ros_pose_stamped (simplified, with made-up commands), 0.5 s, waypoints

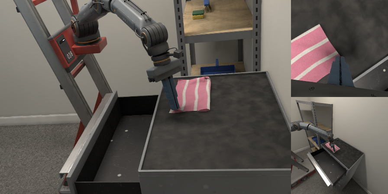R 567 -677 984, 18 -16 -97, -67 -75 0, 2. Camera 712 -1792 1570, -20 88 -43, 98 15 -14
pose: {position: {x: 0.5673, y: -0.6768, z: 0.9842}, orientation: {x: 0.928, y: -0.353, z: 0.114, w: 0.041}}
gripper: {position: 0.0020}

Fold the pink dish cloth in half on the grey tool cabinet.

pose: {position: {x: 0.5640, y: -0.6805, z: 0.9840}, orientation: {x: 0.928, y: -0.353, z: 0.113, w: 0.041}}
gripper: {position: 0.0220}
